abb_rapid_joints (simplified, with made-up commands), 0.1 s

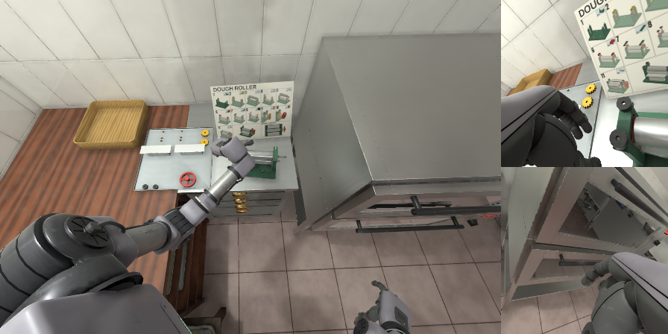R joints -15 6 125 4 -74 4, 390 -290 218, 0 0 -100, 100 0 0, 62, tips 15 -6 124, 25 99 125, 5 44 74, -11 40 66, -27 37 59. L joints 9 9 85 -28 -87 80, 463 433 173, 1 0 -100, -15 -99 0, 33, tips 15 -23 124, 23 -70 125, 5 -71 125, -11 -40 66, -27 -38 59. Torso joints 746. Base. Head 43 63. Camera 206 43 939, 33 31 -89, 68 -73 0
T_ROB_R: MoveAbsJ [-14.6,5.8,125.4,3.6,-73.7,3.6], v10, fine, tool0;
T_ROB_R: g_MoveTo 62.3;
T_ROB_R: Set_thumb [14.7,-6.2,124.0];
T_ROB_R: Set_index [25.2,98.5,125.4];
T_ROB_R: Set_middle [5.0,43.8,73.9];
T_ROB_R: Set_ring [-11.3,40.3,65.9];
T_ROB_R: Set_little [-27.0,37.3,59.4];
T_ROB_L: MoveAbsJ [9.0,8.6,85.4,-27.7,-87.5,80.1], v10, fine, tool0;
T_ROB_L: g_MoveTo 32.5;
T_ROB_L: Set_thumb [15.3,-23.1,124.1];
T_ROB_L: Set_index [22.6,-70.3,125.3];
T_ROB_L: Set_middle [5.0,-70.9,124.9];
T_ROB_L: Set_ring [-11.3,-40.2,66.2];
T_ROB_L: Set_little [-27.1,-38.0,59.2];
Set_torso [745.7];
Set_base [0.0,0.0,0.0];
Set_head [43.1,63.0];

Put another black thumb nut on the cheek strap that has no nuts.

T_ROB_R: MoveAbsJ [-14.6,5.9,125.5,3.7,-73.7,3.6], v10, fine, tool0;
T_ROB_R: g_MoveTo 62.5;
T_ROB_R: Set_thumb [14.6,-6.2,123.9];
T_ROB_R: Set_index [24.8,98.5,125.5];
T_ROB_R: Set_middle [5.0,43.8,73.6];
T_ROB_R: Set_ring [-11.4,40.3,66.0];
T_ROB_R: Set_little [-27.2,38.1,58.9];
T_ROB_L: MoveAbsJ [12.0,7.6,81.5,-29.6,-92.7,87.8], v200, fine, tool0;
T_ROB_L: Set_thumb [15.4,-22.7,123.9];
T_ROB_L: Set_index [22.7,-71.0,125.3];
T_ROB_L: Set_ring [-11.5,-40.0,65.4];
T_ROB_L: Set_little [-27.3,-37.9,58.6];
Set_base [-0.1,0.1,0.0];
